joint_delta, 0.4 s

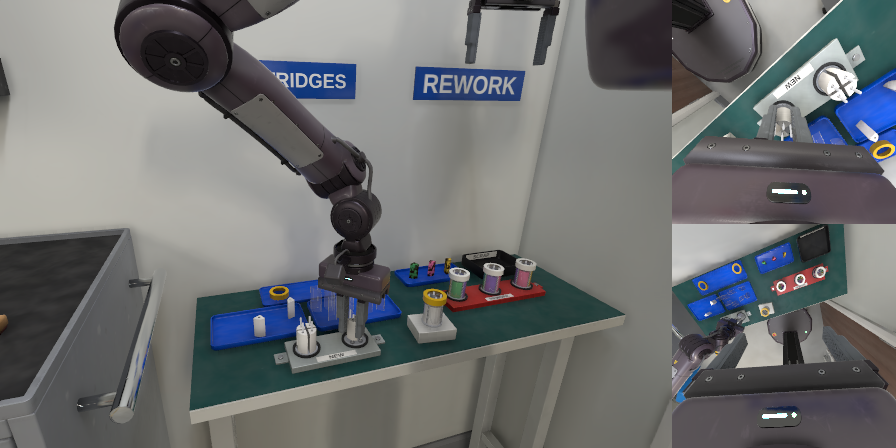R joints 153 -5 -137 100 -25 54 -160, 443 30 496, 0 0 -100, 0 -100 0, 110. L joints 35 61 -81 99 -51 -29 84, 323 292 50, 0 0 -100, 52 85 0, 20. Torso joints 923. Base. Camera -216 367 439, 94 -8 -34, -8 -100 2

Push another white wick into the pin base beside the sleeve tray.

L495491497485511501491498 B500500500
